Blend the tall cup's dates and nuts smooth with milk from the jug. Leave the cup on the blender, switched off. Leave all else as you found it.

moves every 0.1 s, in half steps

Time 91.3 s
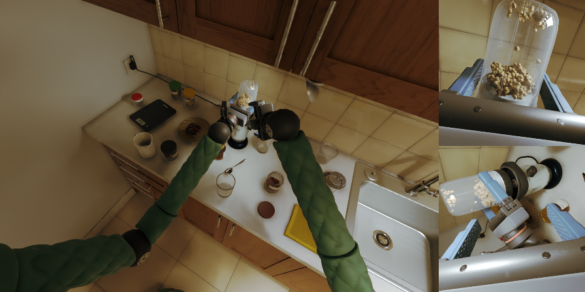C553 R536632379485565575527575440102e588649232 L535637415556485582583500444081e432693278

hold
R500500500503498503460 L497500497
R503504503508496506460 L497504497
R507512508517490513460 L497512497
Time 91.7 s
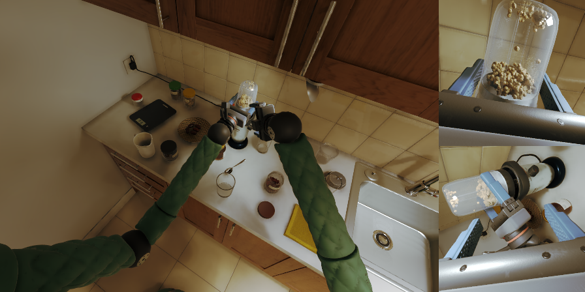C553 R537633379481561577526579444085e588651230 L535638415556485582583500444081e432693277

R509522514526486521460 L497516499499502498500
R511542515536486526464 L497520499
R511556515543490528500 L496520499
R513574513544500525500 L496524499
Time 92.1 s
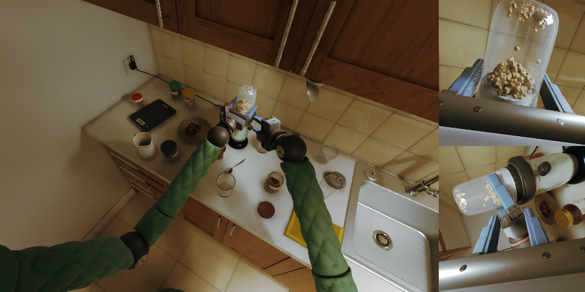C553 R540643383465534587513594468038e583662219 L535643415556485581582500443081e430694276

R513582513539512521500 L497522499
R513590513532528519500 L497520499
R513586513522540516500 L496516499
R511580513513542515500 L496510499
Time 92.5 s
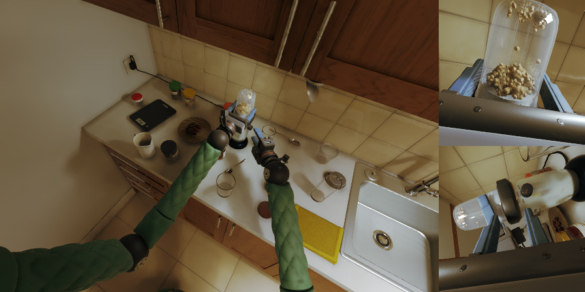C553 R544662386482512598496599487038e562682209 L535648415556485581582500443081e430695274

R511562515506538511500e332572514 L496504499
R507536515502526506500e389536522
R500516513e449510524
R501500508e486498522
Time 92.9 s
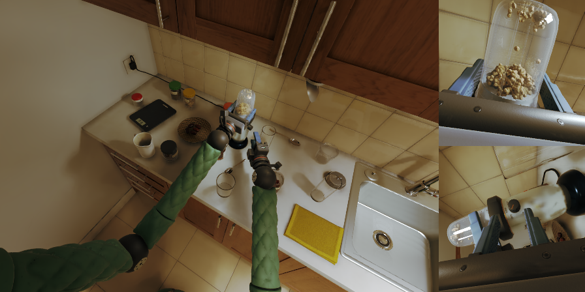C553 R545669389496510599491599490038e538692211 L535648415556485581582499443081e431694274

Re499496515
hold
hold
hold
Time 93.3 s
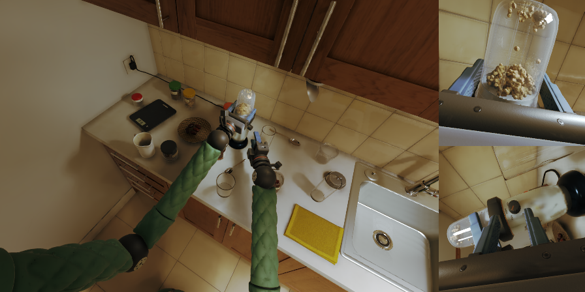C553 R545669389496510599491599490038e537692211 L535648415556485581582500443081e430694274

hold
R496496501
hold
hold
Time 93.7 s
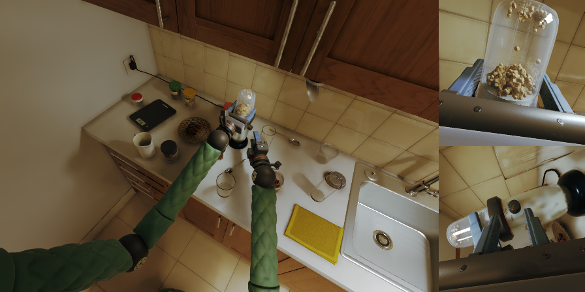C553 R545669389496510599491599490038e537692212 L535648415556486581582500443081e430694274

hold
hold
hold
hold
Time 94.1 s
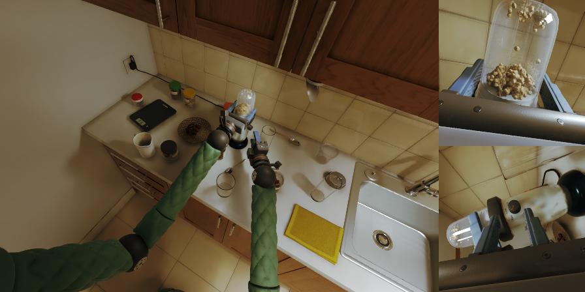C553 R545669389496510599491599490038e537692212 L535648415556486581582500443081e430694274

hold
hold
hold
hold
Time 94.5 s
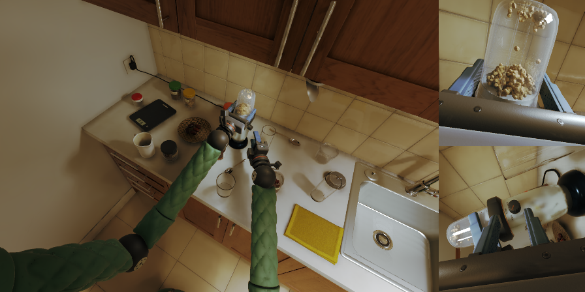C553 R545669389496510599491599490038e537692212 L535648415556485581582500443081e430694274

hold
hold
hold
hold
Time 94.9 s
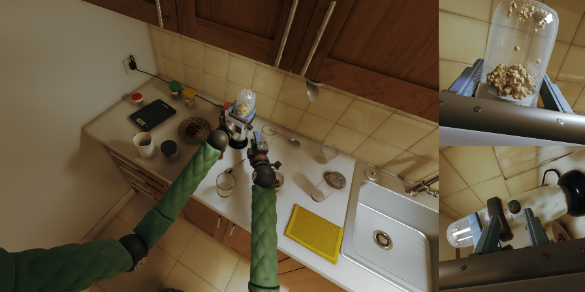C553 R545669389496510599491599490038e537692212 L535648415556485581582500443081e430694274

hold
hold
hold
hold
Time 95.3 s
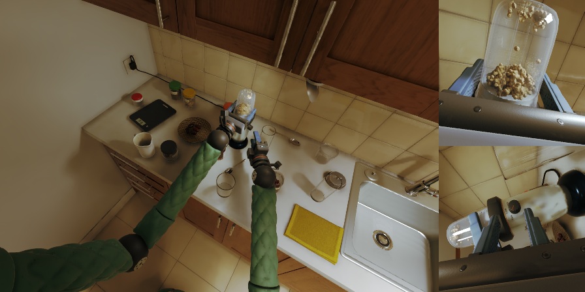C553 R545669389496510599491599490038e537692212 L535648415556485581582500443081e430694274

hold
hold
hold
hold
